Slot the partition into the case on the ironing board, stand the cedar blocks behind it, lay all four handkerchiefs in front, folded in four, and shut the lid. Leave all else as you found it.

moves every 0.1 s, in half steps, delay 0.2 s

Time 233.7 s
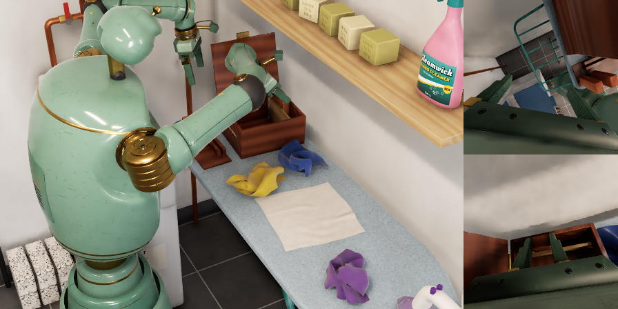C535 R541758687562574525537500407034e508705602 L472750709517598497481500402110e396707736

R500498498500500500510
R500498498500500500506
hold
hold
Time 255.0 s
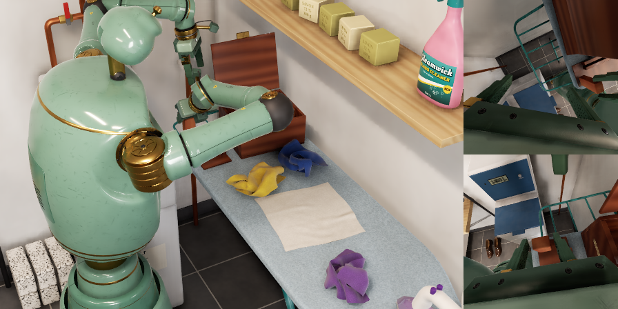C535 R467763668470574560590500544036e524704578 L472750709517598497481500402110e396707736

R500498500
hold
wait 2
R500482500
R500466500
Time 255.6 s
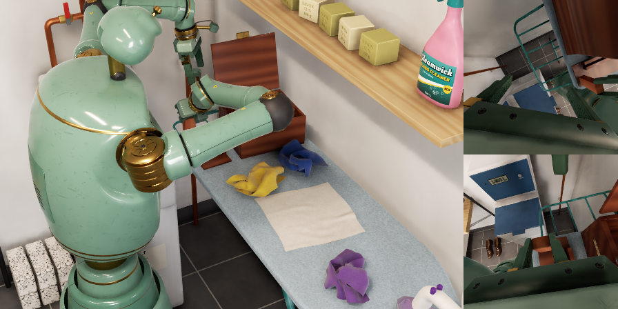C535 R467763668470574560590500544034e524704578 L472750709517598497481500402110e396707736

R500458498
R500456498e496468490
R500454500
R500452500500498500500
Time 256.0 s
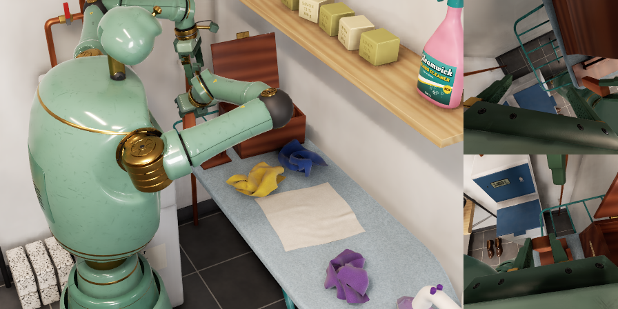C535 R467757668471574560590500544034e523701577 L472750709517598497481500402110e396707736

R500452500
R502452500500500500500
R514458502500508500500
R528468505500516500500
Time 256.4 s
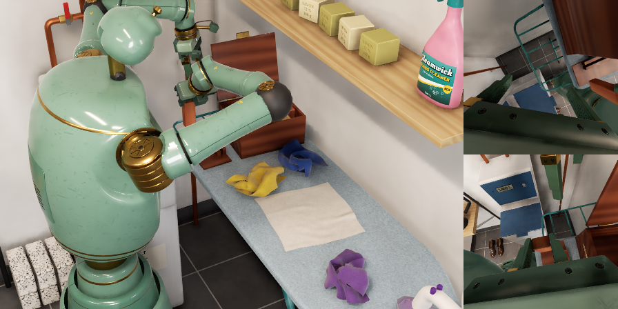C535 R467747668470574560589500545034e522695575 L472750709517598497481500402110e396707736

R540476507500522500500
R548482509500526500500
R548486509500528500500
R544490507500528500500
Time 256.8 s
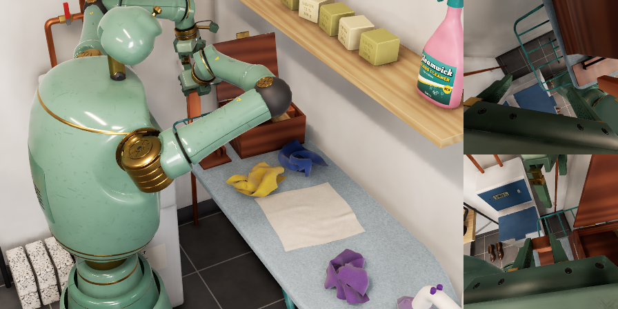C535 R473740669476574562593500536034e521691573 L472750709517598497481500402110e396707736

R540494507500530498500
R536498507500532498500
R534498505500534498500e486474504
R536500505500536500500e484476508
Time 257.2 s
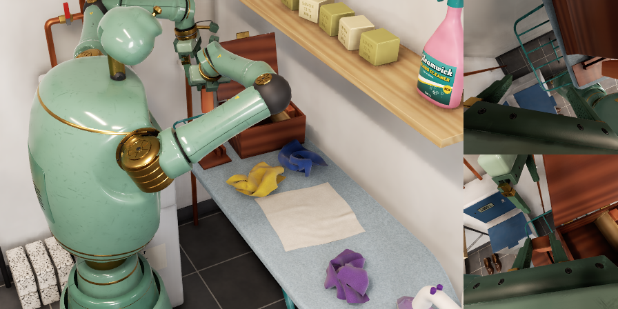C535 R482738671489574566599500515034e521687571 L472750709517598497481500402110e396707736

R538498505500536500500
R540500503500536500500
R540498503500536498500
R538498503500536498500
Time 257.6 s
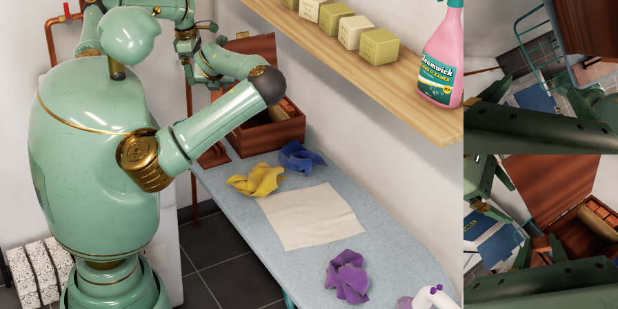C535 R490738672506575566599501490034e518683572 L472750709517598497481500402110e396707736

R540498503500536498500
R540498503500536500500
R540498503500536500500
R538498503500536498500
